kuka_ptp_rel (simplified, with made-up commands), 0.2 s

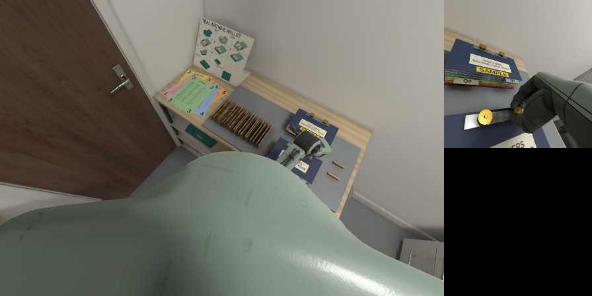R joints 37 8 112 -17 -82 24, 483 -364 904, 4 -7 -100, 43 -90 8, 14, tips 16 36 148, 31 63 148, 9 76 152, -13 52 67. Torso joints 669. Base. Camera 93 12 1627, 42 8 -90, 18 -98 0

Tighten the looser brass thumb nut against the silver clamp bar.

PTP_REL {A1 -0.05, A2 0.02, A3 -0.05, A4 -0.05, A5 0.01, A6 0.04}
GRIP(0.6)
